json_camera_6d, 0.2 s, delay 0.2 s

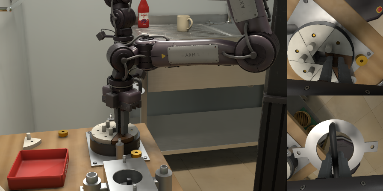R -68 -57 1246, 0 95 32, 35 -30 89, 11. L -62 95 1027, 0 94 33, 73 23 -65, 10. Base. Camera 490, 0 -95 -32
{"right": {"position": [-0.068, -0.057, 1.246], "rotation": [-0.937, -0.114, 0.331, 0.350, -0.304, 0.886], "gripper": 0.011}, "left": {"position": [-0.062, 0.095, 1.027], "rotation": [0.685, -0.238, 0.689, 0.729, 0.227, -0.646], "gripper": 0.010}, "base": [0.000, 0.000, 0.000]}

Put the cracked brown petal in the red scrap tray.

{"right": {"position": [-0.068, -0.058, 1.246], "rotation": [-0.937, -0.114, 0.331, 0.350, -0.304, 0.886], "gripper": 0.000}, "left": {"position": [-0.062, 0.067, 1.018], "rotation": [0.685, -0.238, 0.689, 0.729, 0.227, -0.646], "gripper": 0.000}, "base": [0.000, 0.000, 0.000]}
